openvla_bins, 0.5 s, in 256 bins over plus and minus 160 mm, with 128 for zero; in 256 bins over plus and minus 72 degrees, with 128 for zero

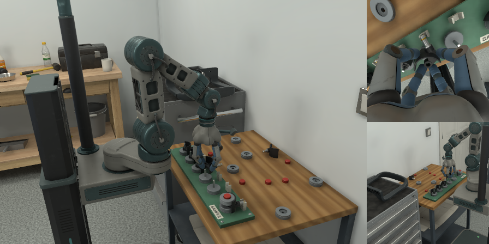R 86 155 1222, 1 92 38, -80 23 -55, 33, tips 0 -36 158, 37 0 159, 0 16 159, -16 0 159. Base. Camera 714, -3 -92 -39

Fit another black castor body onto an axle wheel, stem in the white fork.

127 130 129 126 127 127 29 128 128 128 128 128 128 128 128 128 128 128 128 128 128 128
